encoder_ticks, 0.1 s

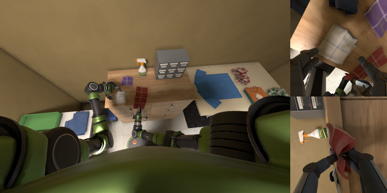R joints -66 4 45 -121 -96 -46, 432 24 163, 97 -11 -24, -23 3 -97, 0, tips 0 -4 142, 12 7 146, -12 10 145. L joints 15 3 103 49 -87 113, 528 227 257, 12 -18 -98, 52 -83 22, 89, tips 0 54 145, 12 -53 147, -12 -53 147. Torso joints 728. Base. Camera 96 -4 1015, 45 -4 -89, -8 -100 0
1293,2092,2563,676,961,1520,0,0,-4,142,12,7,146,-12,10,145,2221,2085,3225,2611,1055,3336,89,0,54,145,12,-53,147,-12,-53,147,728,0,0,2048

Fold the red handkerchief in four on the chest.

1289,2076,2601,684,975,1502,0,0,9,135,12,-8,139,-12,-4,139,2221,2085,3224,2611,1055,3336,90,0,54,146,12,-52,147,-12,-53,147,728,0,0,2048
